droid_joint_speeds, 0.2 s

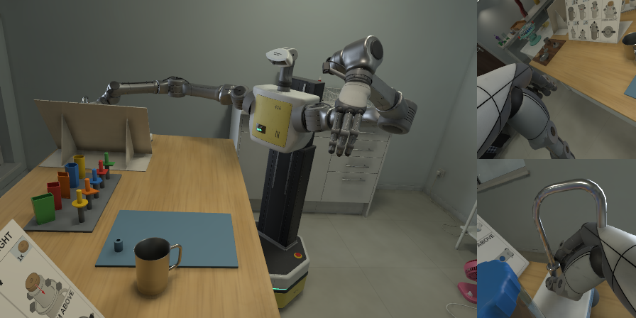R joints 51 80 -51 54 134 -35 11, 741 -670 82, 46 62 -63, 83 -55 6, 10, tips 16 37 133, 25 61 134, 6 65 135, -11 47 60. L joints 85 93 -52 92 81 -91 43, 610 571 365, 0 0 -100, -91 -42 0, 104, tips 9 10 133, 25 -112 135, 6 -113 135, -11 -113 131. Torso joints 624. Base. Camera 1329 888 601, -69 -61 -39, -69 72 10

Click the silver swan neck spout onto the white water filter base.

[0.01, 0.05, 0.00, 0.05, -0.01, 0.00, 0.04, 1.00, 0.000, 0.000, 0.000, 0.000, 0.000, 0.000, 0.000, 0.000, 0.000, 0.000, 0.000, 0.000, 0.00, 0.02, 0.00, 0.01, 0.01, 0.00, 0.00, 0.00, 0.000, 0.000, 0.000, 0.000, 0.000, 0.000, 0.000, 0.000, 0.000, 0.000, 0.000, 0.000, 0.001, 0.000, 0.000, 0.00]
